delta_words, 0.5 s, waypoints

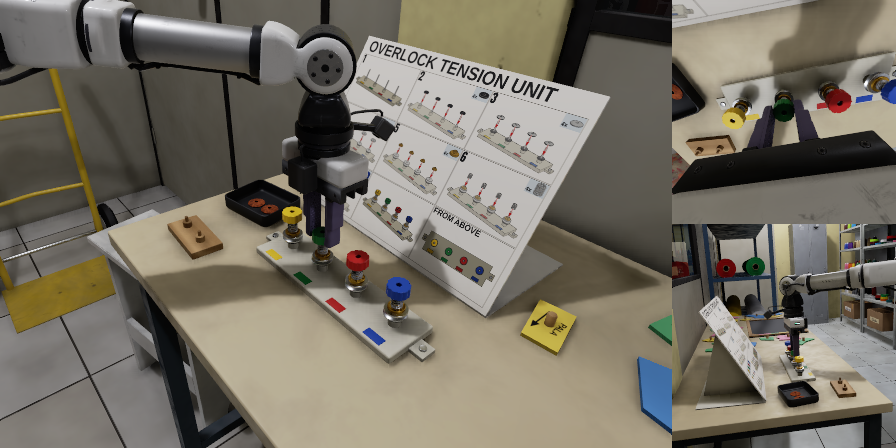R -8 342 519, 0 100 0, 68 0 -73, 28. Camera 417, 1 54 84, 100 -3 0

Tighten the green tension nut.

R cw 16 open 15
